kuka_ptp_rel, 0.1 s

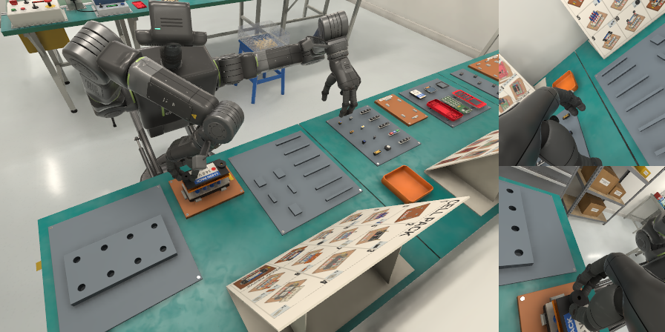R joints 162 -1 -143 77 152 -108 173, 505 -113 85, 0 0 -100, -70 -72 0, 17, tips 15 30 124, 24 62 126, 6 62 125, -10 43 56, -22 42 51. L joints 136 76 -74 107 89 -95 31, 503 389 147, 0 -1 -100, -100 -1 0, 74, tips 15 -2 124, 24 -91 126, 7 -91 125, -10 -40 66, -21 -39 59. Torso joints 73. Base. Camera 960 -217 639, -55 37 -75, 50 86 5

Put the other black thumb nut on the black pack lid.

R: PTP_REL {A1 -0.37, A2 0.88, A3 2.01, A4 1.01, A5 -2.67, A6 -0.02, A7 -1.22}
R: GRIP(16.5)
R: SET_thumb({thumb_x -0.8, thumb_y -5.2, thumb_z 1.0})
R: SET_index({index_x 0.2, index_y 4.0, index_z 1.0})
R: SET_middle({middle_x 0.3, middle_y 2.1, middle_z 1.0})
L: PTP_REL {A1 -0.08, A2 0.00, A3 -0.05, A4 0.04, A5 -0.03, A6 0.07, A7 0.03}
L: GRIP(73.5)
